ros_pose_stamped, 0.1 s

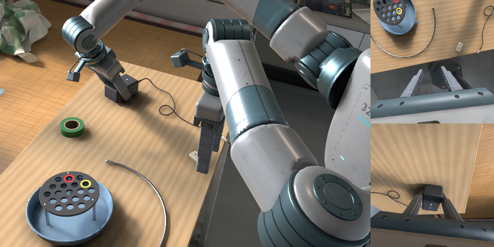R 405 -646 23, -46 -20 -86, 39 -92 0, 55. L 395 -182 170, -2 2 -100, -75 -67 0, 60. Camera 793 316 755, -43 -65 -63, -88 47 12
right_pose: {position: {x: 0.4050, y: -0.6463, z: 0.0231}, orientation: {x: 0.946, y: 0.193, z: -0.255, w: 0.051}}
right_gripper: {position: 0.0547}
left_pose: {position: {x: 0.3952, y: -0.1824, z: 0.1702}, orientation: {x: -0.912, y: 0.409, z: 0.014, w: 0.005}}
left_gripper: {position: 0.0596}

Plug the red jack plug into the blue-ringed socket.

right_pose: {position: {x: 0.4056, y: -0.6464, z: 0.0216}, orientation: {x: 0.946, y: 0.193, z: -0.255, w: 0.051}}
right_gripper: {position: 0.0797}
left_pose: {position: {x: 0.3951, y: -0.1823, z: 0.1703}, orientation: {x: -0.913, y: 0.409, z: 0.014, w: 0.005}}
